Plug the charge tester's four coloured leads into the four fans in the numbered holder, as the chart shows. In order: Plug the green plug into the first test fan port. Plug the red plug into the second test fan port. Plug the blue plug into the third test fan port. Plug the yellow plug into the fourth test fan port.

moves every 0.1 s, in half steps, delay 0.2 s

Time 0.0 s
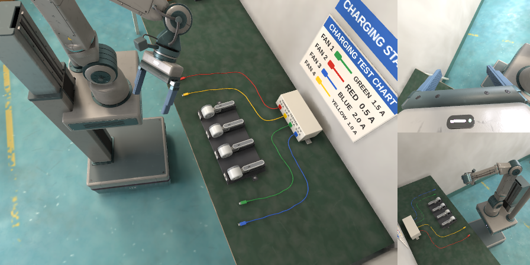C564 R477650344468573440426520564110e412582394

hold
B501500497
B502500490
B504500480
B506500468
B509500458
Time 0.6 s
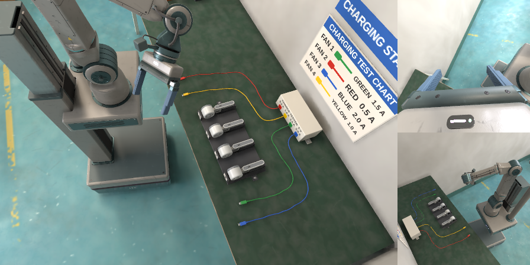C564 R476650343467573441427520566110e413582394

R499500498 B511499449
B512499441
B514499434
B515499428
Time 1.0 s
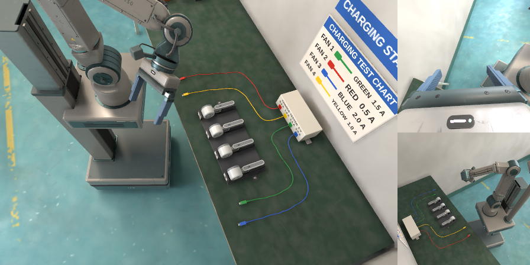C564 R473650336460573445435520573110e415582394

B517499422
B517499418
B518498415
B518498413
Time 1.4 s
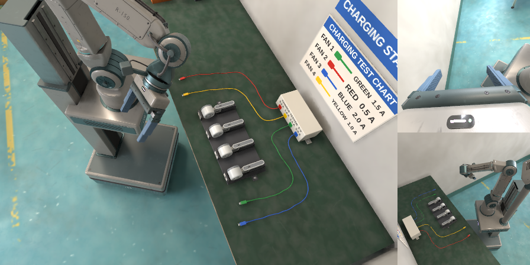C564 R464650323448573456454520587110e421582392

B518498412
B518498414
B518498417
B517498421
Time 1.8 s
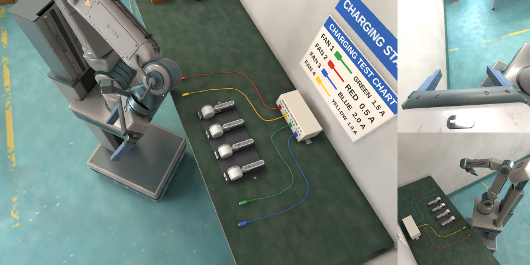C564 R453650313440573468474520594110e426582391

B516499426
B514499431
B513499438
B511499445
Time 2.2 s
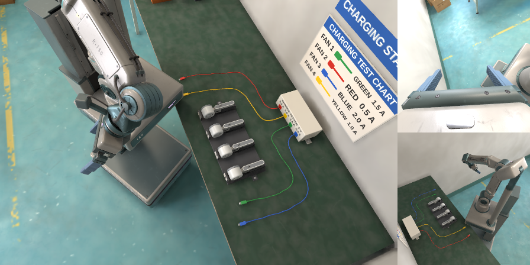C564 R440650306434573482495520598110e431582387

B510499454
B508499464
B506499474
R502500499 B503499485
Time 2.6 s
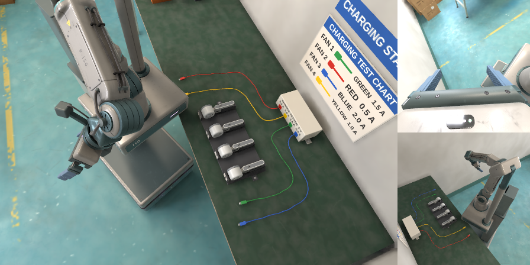C564 R430650302432573493511520597110e434582384

hold
hold
hold
R506504495496504500460 B500500500
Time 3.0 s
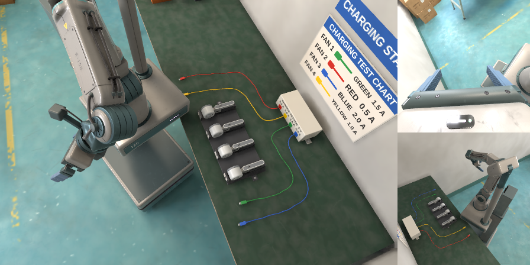C564 R428650302432573494514520597110e435582383

R516510487490510498460
R529518478485518496460
R537524472480522496460
R546528468476526497460
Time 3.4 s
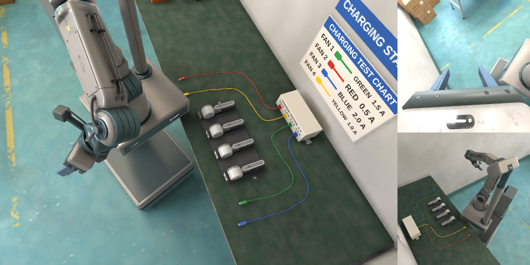C564 R431652299433574494520526595070e437582380

R553530467473528496460
R555530468471530497500
R555530468471530497463
R556530469471530497500
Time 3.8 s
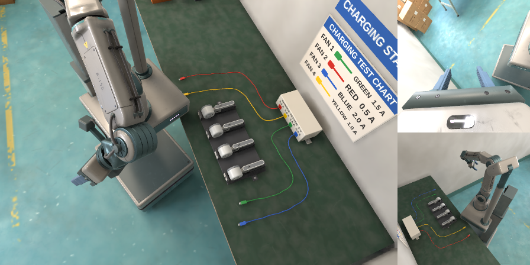C564 R440657294433574494536539585046e444581373

R557530471473530496500
R560528472472530494500
R562528471472528494500
R563528475471528497500
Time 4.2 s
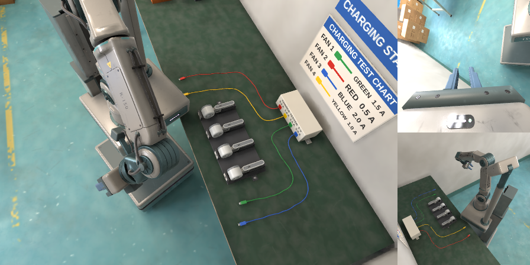C564 R451664288434575494554552566025e454582364

R564528477471530497500
R565528478471530497500
R563530479472530494500
R567530482472528494500
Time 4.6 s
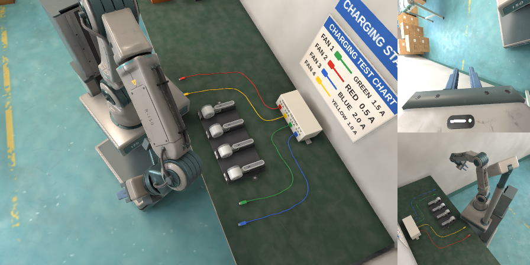C564 R465669283435576493567562542025e463585357

R567530482473528496500
R569530485473530496500
R570530487471530497500
R571530489470530495500
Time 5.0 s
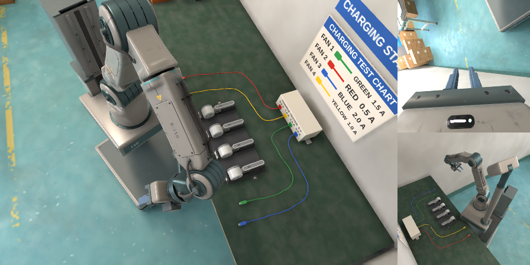C564 R480676279436576492576565511025e475590349

R572530491471528497500
R572532493473528496500
R573534494473528496500
R572534497472530494500
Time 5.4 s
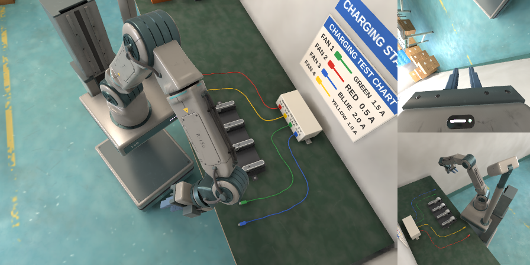C564 R495683277436576490577562482025e486596346

R572534500470530495500
R573536503470530495500
R574538505473530496500
R575542507473528496500
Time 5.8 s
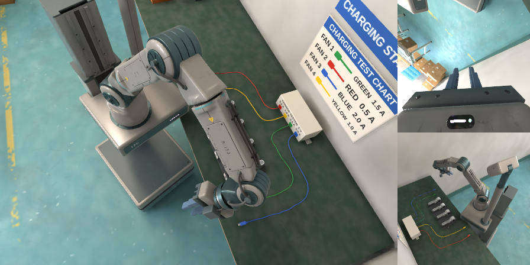C564 R508689277436576488573554458025e495601344

R574544510473528496500
R573544512470530495500
R574546514470530495500
R575552516473528496500
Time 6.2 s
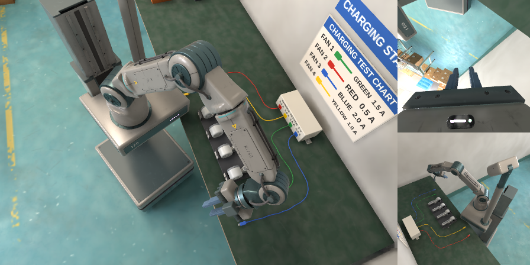C564 R525699279436576487561540431025e509612344

R575556520473528496500
R574562523473530496500
R575566525470530495500
R573576526473528496500
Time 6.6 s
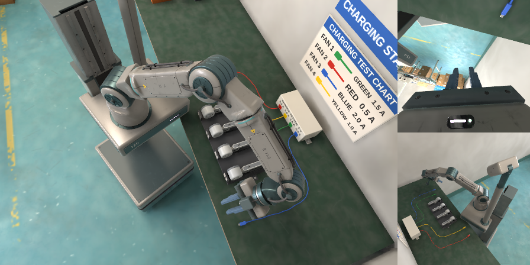C564 R538708282436575486548525416025e518622345

R570582527473526496500
R557582525478524496500
R545574522483518497500
R527554513490510498500
